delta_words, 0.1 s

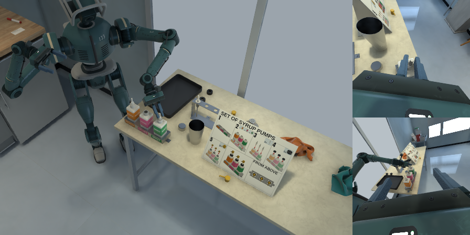R -583 976 1252, 93 23 -29, -31 3 -95, 110. L -71 1236 1146, 37 62 -69, -88 0 -47, 17. Base. Camera 1420, 1 74 68, 100 -1 0

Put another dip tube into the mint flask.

R right 0 L right 2 up 25 away 1 open 9 B500500500
